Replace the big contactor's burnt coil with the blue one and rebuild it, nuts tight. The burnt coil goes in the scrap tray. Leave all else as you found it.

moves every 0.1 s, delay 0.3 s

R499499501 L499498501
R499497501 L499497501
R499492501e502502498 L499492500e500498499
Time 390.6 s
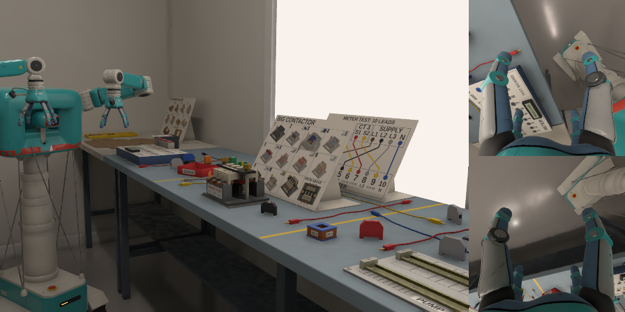C509 R313539701500600500559500581126t500427623i572500623m500572623r428500623e249497670 L368549775499600501441500419126t500573623i573500623m500427623r427500623e388505844

R499485501e503500498 L499485500e500493499
R499480500e503495498 L499480500e500489499
R499475500e504490499 L499476501e499485499
R499472501e503486500 L499473501e499480500
R499476501e502486500 L499476501e499481500
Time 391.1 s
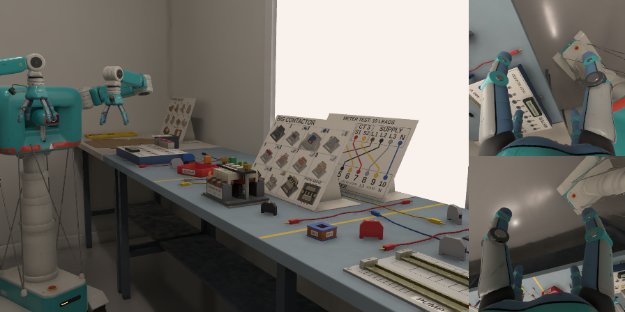C509 R313535701500600500559500581126t500427623i572500623m500572623r428500623e249497669 L368545775499600501441500419126t500573623i573500623m500427623r427500623e388504843

R500479501e502486500 L499479501e499483500
R500480500e502486500 L500479500e499483500
R499479500e501485500 L500478500e499482500
R499480501e501485500 L499479501e499483500
R499481501e501486500 L499482501e500484500
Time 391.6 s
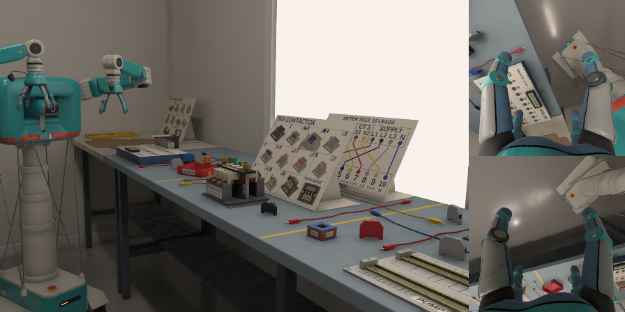C509 R313521701500600500559500581126t500427623i572500623m500572623r428500623e251488669 L368531775499600501441500419126t500573623i573500623m500427623r427500623e387492843

R499479501e502485500 L499479501e500482500
R499477500e502484500 L499477500e499481500
R499478500e502485500 L499478500e499482500
R499480501e502486500 L499480501e500483500
R500479501e502485500 L499479501e500482500
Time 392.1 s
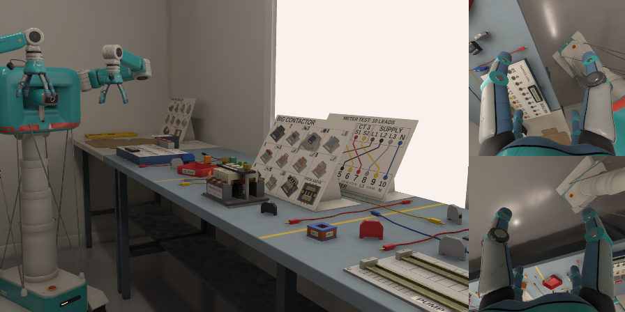C509 R313510701500600500559500581126t500427623i572500623m500572623r428500623e252479669 L368520775499600501441500419126t500573623i573500623m500427623r427500623e387482843

R500478501e502485500 L499479501e500482499
R499482501e502488500 L499481500e501484500
R499487500e501492499 L500487500e500488500
R499493500e501499499 L500493500e500495500
L499497501
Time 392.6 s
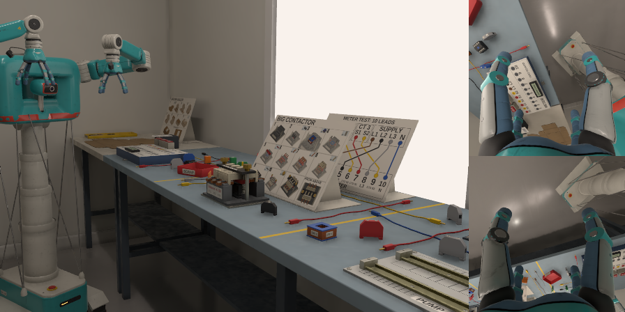C509 R313499701500600500559500581126t500427623i572500623m500572623r428500623e253472669 L368509775499600501441500419126t500573623i573500623m500427623r427500623e387472843

L499498501
R499498501
hold
hold
B505500496
B514500486
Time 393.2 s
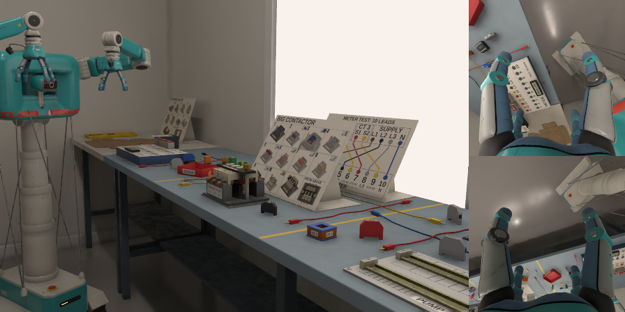C509 R313498701500600500559500581126t500427623i572500623m500572623r428500623e254471669 L369508775499600501441500419126t500573623i573500623m500427623r427500623e387471843

B525499473
L501500497 B536498461
R500500497 B546497452
B553496446
B560495444
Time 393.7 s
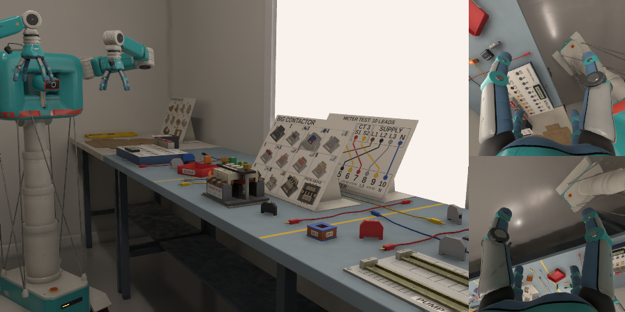C509 R314497692500600500564500577126t500427623i572500623m500572623r428500623e253471664 L374508761499600500436500424126t500573623i573500623m500427623r427500623e398471828

L500499498 B564493445
B565492447
B564491451
B561489461
B555488468
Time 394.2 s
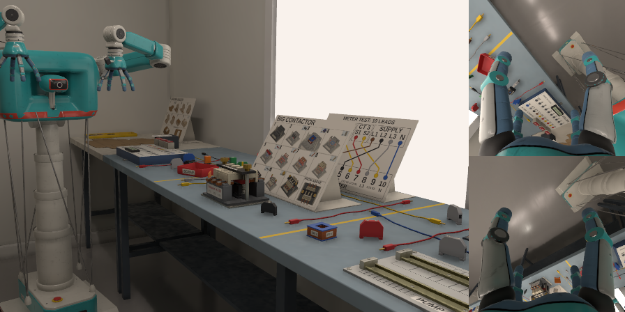C509 R309498661500600500582500558126t500427623i572500623m500572623r428500623e242471650 L385508713499600501418500443126t500573623i573500623m500427623r427500623e425471771

B547487475
B538486484
R499498503 L499497505 B528485496
B517483507
R500497504 B507483517
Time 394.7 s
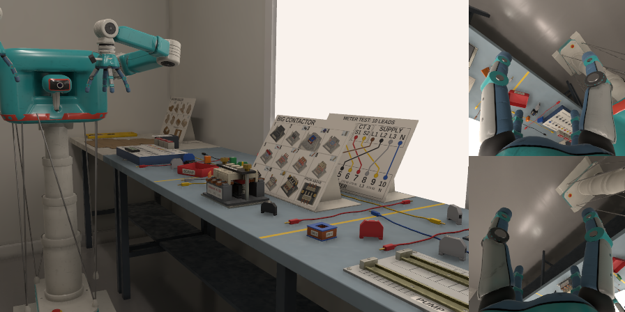C509 R303498635500600500592500540126t500427623i572500623m500572623r428500623e235471639 L388509671499600502408500460126t500573623i573500623m500427623r427500623e438471721

R499497504 L499498503 B505483519
B511484505
B519484504
B527485514
B534485519
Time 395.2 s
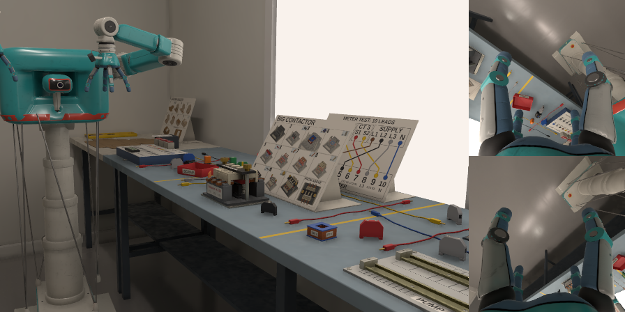C509 R304497632500600500592500539126t500427623i572500623m500572623r428500623e236471634 L389508667499600501408500461126t500573623i573500623m500427623r427500623e440471714

B540486521
B546487522
B552488522
B557489522
B562490522
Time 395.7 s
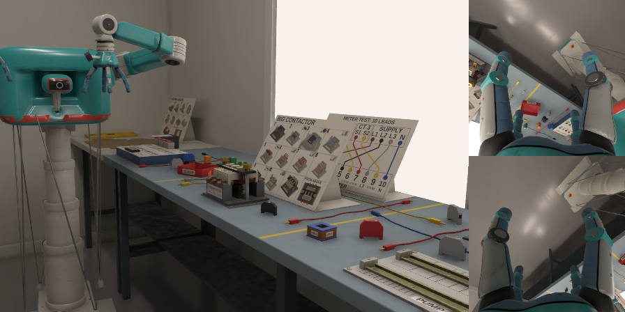C509 R308497616500600500593500538126t500427623i572500623m500572623r428500623e240471623 L394508650500600501407500463126t500573623i573500623m500427623r427500623e445471699

B565491522
B568492522
B571493522
B572494522
B573496522
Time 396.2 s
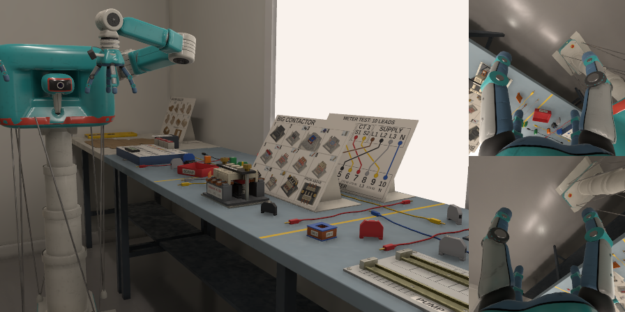C509 R320498586500600500593500537126t500427623i572500623m500572623r428500623e252471594 L406508619500600501407500463126t500573623i573500623m500427623r427500623e457471670

R500499501 B573497522
B572498520
B570499518
R499498502 B568500517
B565500514
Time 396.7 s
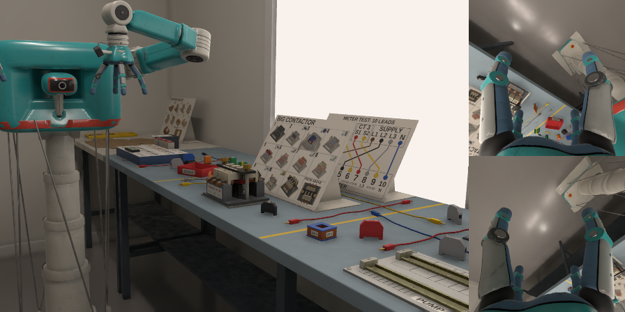C509 R338498545500600500592500538126t500427623i572500623m500572623r428500623e270471550 L423508579500600501407500462126t500573623i573500623m500427623r427500623e474471628

B561501512
B556502511
B551502509
B545502506
B540502505
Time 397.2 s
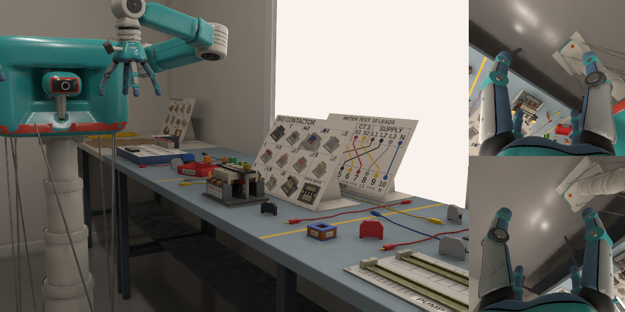C509 R353498513500600500592500540126t500427623i572500623m500572623r428500623e285471517 L438508549499600501408500461126t500573623i573500623m500427623r427500623e488471598

B534503504
B526503502
B519503498
B512503495
L499498502
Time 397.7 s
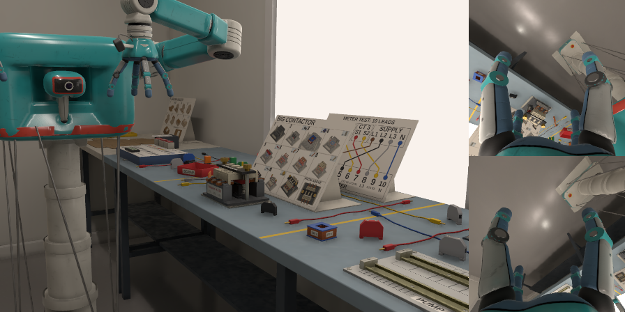C509 R363498494500600500591500541126t500427623i572500623m500572623r428500623e295471497 L447508531499600501409500459126t500573623i573500623m500427623r427500623e497471582

hold
hold
hold
hold
hold
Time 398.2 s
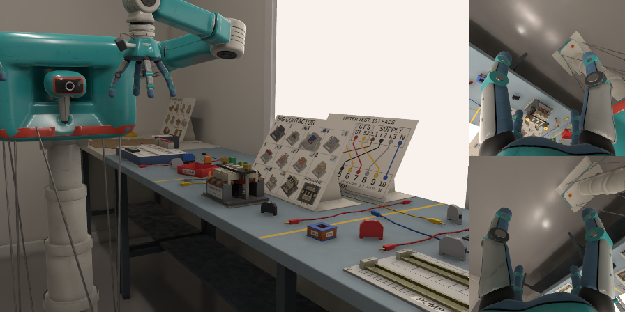C509 R363498492500600500591500541126t500427623i572500623m500572623r428500623e296471495 L448508529499600501409500460126t500573623i573500623m500427623r427500623e498471578

B500500502
B501500506
B503500513
B504500521
B505501527
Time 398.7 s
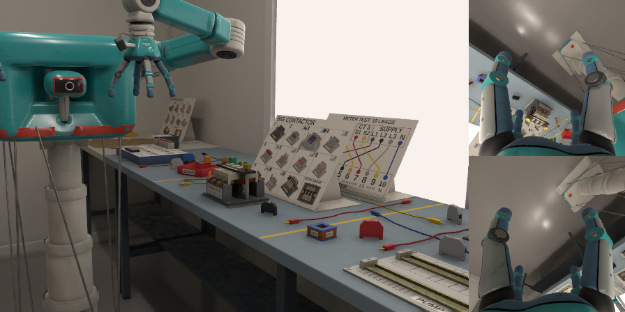C509 R363498492500600500591500541126t500427623i572500623m500572623r428500623e295471495 L448508528499600501409500460126t500573623i573500623m500427623r427500623e498471578

L500498502 B506502532
B508503535
R501499500 B509505539
B510506543
B511507546
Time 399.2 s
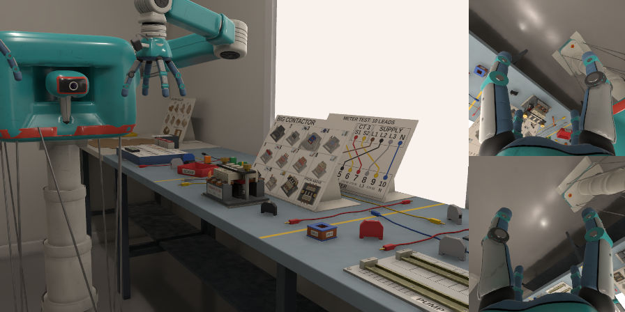C509 R376498489500600500586500551126t500427623i572500623m500572623r428500623e309471483 L456508535500600501414500449126t500573623i573500623m500427623r427500623e501471589

L500499501 B512509549
B513511552
B514513554
R501499501 B515516555
L500499501 B517518553
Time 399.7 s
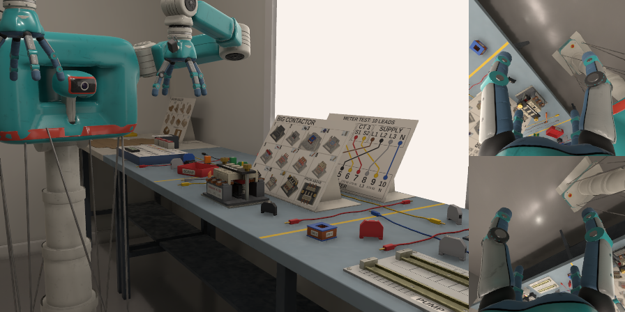C509 R400498486500600500575500566126t500427623i572500623m500572623r428500623e332471469 L470508546499600501425500434126t500573623i573500623m500427623r427500623e503471606

B518520554
B519523557
B521525559
B522527560
R501499500 B522529562
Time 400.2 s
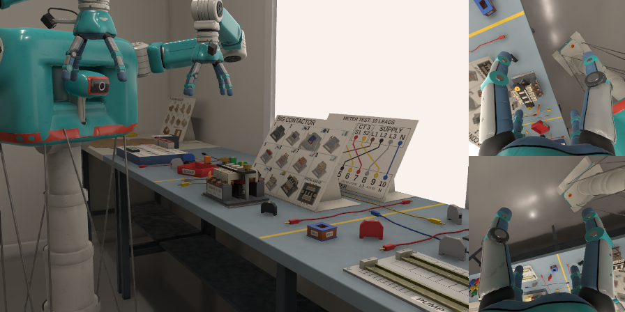C509 R440498491500600500550500586126t500427623i572500623m500572623r428500623e384471454 L487508571499600501449500414126t500573623i573500623m500427623r427500623e499471640

B522531562
B522534561
B522536561
B521539561
L500499501 B520541560
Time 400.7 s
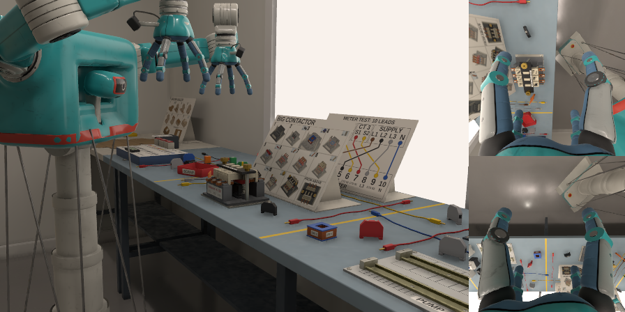C509 R477498507500600500522500598126t500427623i572500623m500572623r428500623e435471454 L498508597499600500478500402126t500573623i573500623m500427623r427500623e488471667

B520544557
B519546554
B518549552
B517551549
B516553545
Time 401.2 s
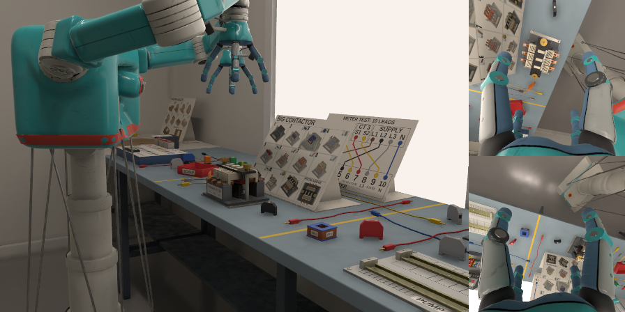C509 R505498530500600500494500600126t500427623i572500623m500572623r428500623e475471466 L501508622499600500505500400126t500573623i573500623m500427623r427500623e474471685

B514556540
B513558536
R499499500 B511560532
B510562527
L500499500 B508564521
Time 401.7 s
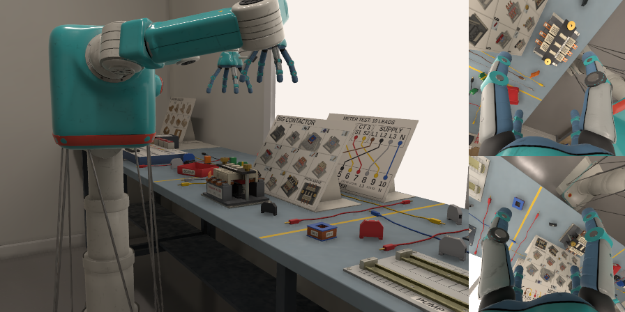C509 R528498560500600500467500594126t500427623i572500623m500572623r428500623e520471493 L498508648499600500533500405126t500573623i573500623m500427623r427500623e453471702

B506565516
B505567510
B503568504
B501569498
B500570492
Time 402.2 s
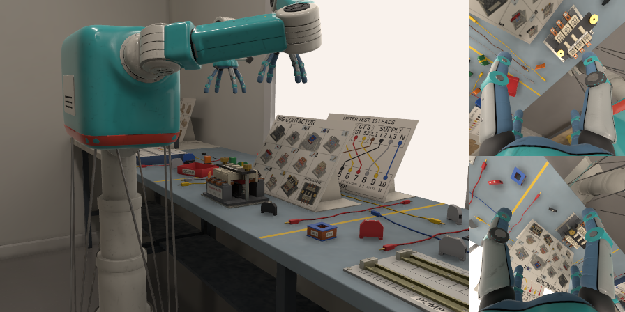C509 R537498578500600500454500589126t500427623i572500623m500572623r428500623e537471509 L495508661499600499546500411126t500573623i573500623m500427623r427500623e443471707

B499571486
hold
hold
hold
hold
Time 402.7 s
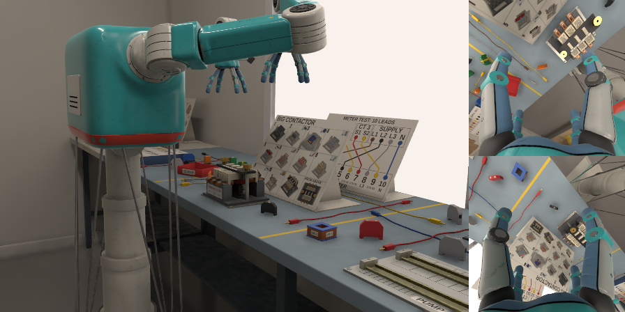C509 R538498576500600500456500590126t500427623i572500623m500572623r428500623e538471509 L499508659499600499544500410126t500573623i573500623m500427623r427500623e447471708

hold
hold
R500499495
hold
hold
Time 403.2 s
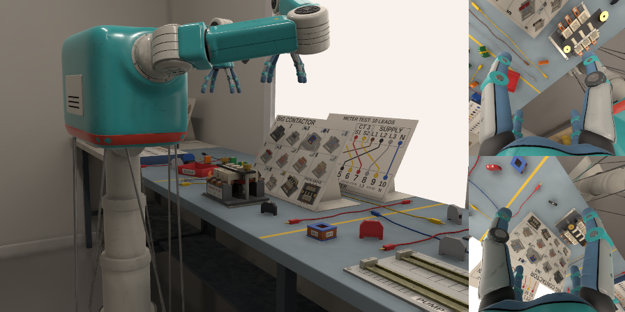C509 R539498583500600500451500587126t500427623i572500623m500572623r428500623e542471515 L495509665499600499548500413126t500573623i573500623m500427623r427500623e441471709

R499498505
R500504504500502500500t500507500i493500500m500493500r507500500 L502505500500501500500t500492500i492500500m500508500r508500500 B500500487
R495513499500509500500t500512500i488500500m500488500r512500500e499497494 L506514489500505500500t500488500i488500500m500512500r512500500e506499496
R489521493501514500500t500511500i489500500m500489500r511500500e498493491 L507522477501508500500t500489500i489500500m500512500r511500500e510502493
R486525507500515500500t500509499i490500499m500490499r510500499e499494501 L499527481500508499500t500491499i489500499m500511499r511500499e509510495
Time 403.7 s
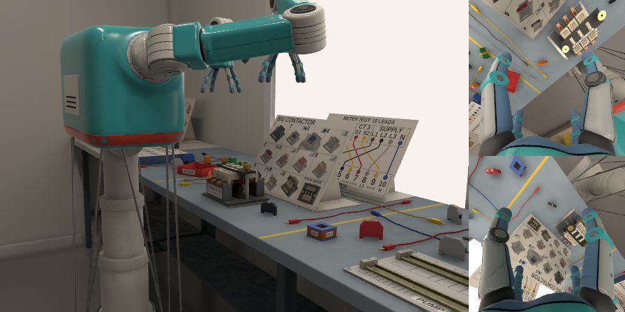C509 R537498585500600500450500587126t500428623i572500623m500572623r428500623e542471517 L492508666499600499550500413126t500573623i573500623m500427623r427500623e438471709

R484528524499514500500t500506500i490500500m500490500r510500500e503502515 L493533492499505500500t500494500i489500500m500511500r511500500e502516500
R485530526500514500500t500505500i489500500m500489500r511500500e504509522 L493533493499504500500t500495500i489500500m500511500r511500500
R486530520501515500500t500505500i488500500m500488500r512500500 L496532487500506500500t500495500i488500500m500512500r512500500
R485530517500515500500t500506500i489500500m500489500r511500500 L496531485500506499500t500494500i488500500m500512500r512500500
R484529518500515500500t500508500i489500500m500489500r511500500 L496532487500506499500t500492500i488500500m500512500r512500500
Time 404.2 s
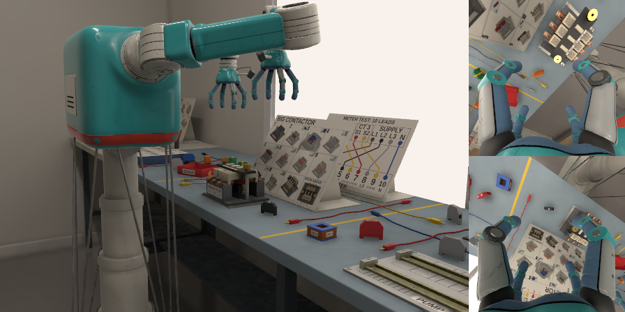C509 R531511584500600499480501598099t500443623i555500623m500555623r445500623e537470511 L497523654499600499533500406098t500557623i555500623m500446623r445500623e449475707

R485529518500516500500t500508500i488500500m500488500r512500500 L497533488500507499500t500491500i488500500m500512500r512500500
R486530516500516500500t500509500i488500500m500488500r512500500 L498533487500507500500t500491500i488500500m500512500r512500500
R485530516501516500500t500508500i488500500m500488500r512500500 L498532485500507500500t500492500i488500500m500512500r512500500
R484529517501516500500t500511500i488500500m500488500r512500500 L497530487500506499500t500489500i489500500m500511500r511500500
R484529517500516500500t500512500i494500500m500494500r506500500 L497525492500504499500t500488500i494500500m500506500r506500500
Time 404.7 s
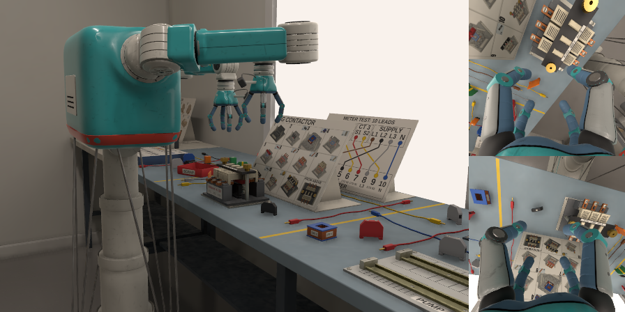C509 R523530594500600499512501599070t500454623i537500624m500537623r463500623e539480524 L496544646499600499520500402068t500545623i536500623m500464623r464500623e452487704

R485530517500515500500t500512500i494500500m500494500r506500500 L499518495500502500500t500488500i495500500m500504500r505500500
R485530516500515500500t500507499i498500499m500498499r502500499e495525519 L499510497t500495499i497500499m500503499r503500499
R487528514500514500500t500504498i490500497m500490497r510500497 L499504498t500494498i488500496m500512496r512500496
R490523510500511499500t500503500i499500500m500499500r501500500 Lt500495500i499500500m500501500r501500500
R493517506500506499500t500503500i495500499m500495499r505500499 Lt500493498i492500497m500508497r508500497
